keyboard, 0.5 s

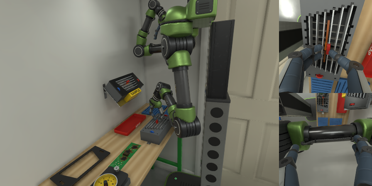R 193 -42 1221, 0 100 0, -92 0 40, 126, tips 0 -75 146, 12 74 147, -12 74 147. L 91 514 977, 8 100 -4, -87 9 49, 15, tips 0 16 145, 12 -15 146, -12 -15 147. Base. Camera 1471, -2 31 95, 100 7 0

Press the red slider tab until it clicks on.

L> d5 f12 s3 j1 thumb 0 1 1
